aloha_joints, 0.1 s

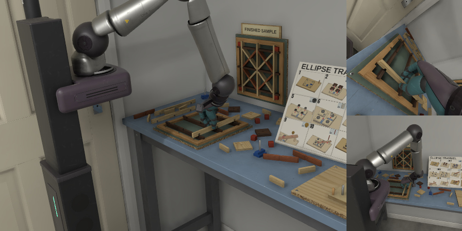R joints 45 65 9 98 -133 -46 0, 440 -130 925, 31 6 -95, -4 100 5, 3, tips 15 38 125, 24 57 125, 6 56 125, -10 43 55, -22 42 51. Torso joints 888. Base. Camera -475 -1225 1508, 53 78 -35, 81 -59 -8
[0.791, 1.132, 0.164, 1.716, -2.316, -0.796, -0.002, 0.03, 0.015, 0.038, 0.125, 0.024, 0.057, 0.125, 0.006, 0.056, 0.125, -0.010, 0.043, 0.055, -0.022, 0.042, 0.051, 0.888, 0.000, 0.000, 0.000]

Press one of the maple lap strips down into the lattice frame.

[0.791, 1.161, 0.164, 1.701, -2.310, -0.786, -0.016, 0.00, 0.017, 0.055, 0.119, 0.022, 0.049, 0.123, 0.006, 0.048, 0.121, -0.010, 0.042, 0.056, -0.022, 0.042, 0.050, 0.888, 0.000, 0.000, 0.000]
